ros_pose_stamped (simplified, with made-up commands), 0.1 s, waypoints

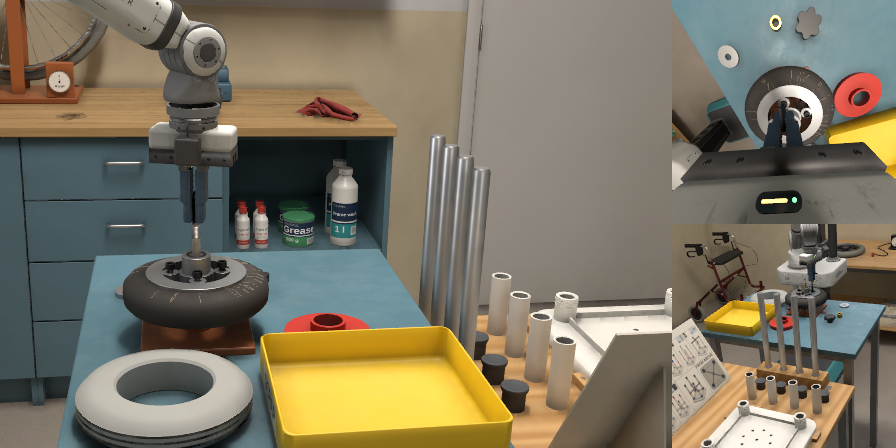R 546 271 166, 0 0 -100, 97 -25 0, 5. Base. Camera 511 -932 534, 18 94 -30, 98 -18 4
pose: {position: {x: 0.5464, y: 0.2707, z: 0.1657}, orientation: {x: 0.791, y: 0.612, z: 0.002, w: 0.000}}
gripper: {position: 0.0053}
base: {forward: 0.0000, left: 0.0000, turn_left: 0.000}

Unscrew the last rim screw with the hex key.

pose: {position: {x: 0.5465, y: 0.2710, z: 0.1652}, orientation: {x: 0.610, y: 0.792, z: 0.001, w: 0.000}}
gripper: {position: 0.0002}
base: {forward: 0.0003, left: 0.0000, turn_left: 0.000}
